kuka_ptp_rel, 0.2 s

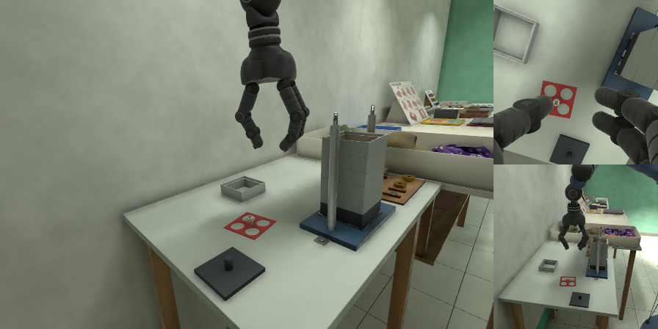R joints 120 29 -127 100 -68 22 -14, 784 -197 182, -4 -5 -100, -99 16 3, 45, tips 0 -37 177, 15 30 178, -15 30 178. Torso joints 658. Camera 657 305 286, 34 -90 -29, -94 -33 -6

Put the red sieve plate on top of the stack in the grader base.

PTP_REL {A1 -3.21, A2 -2.03, A3 -1.12, A4 -3.23, A5 3.45, A6 -0.67, A7 -6.89}
GRIP(32.2)
SET_thumb({thumb_x 0.0, thumb_y 3.4, thumb_z 0.0})
SET_index({index_x 0.0, index_y -2.7, index_z 0.0})
SET_middle({middle_x 0.0, middle_y -2.7, middle_z 0.0})
SET_torso({t1 -1.0})
